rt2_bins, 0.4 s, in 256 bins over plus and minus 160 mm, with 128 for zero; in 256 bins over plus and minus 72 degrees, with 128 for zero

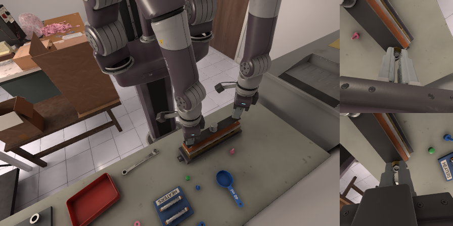R 390 -75 942, -1 0 -100, 93 -37 -1, 12. L 390 151 943, 0 0 -100, -66 75 0, 12. Base. Camera 632 -238 1436, -60 25 -76, 48 87 -9

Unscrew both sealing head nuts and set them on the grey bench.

0 128 128 128 128 128 217 255 128 128 128 129 127 217 255 128 128 128
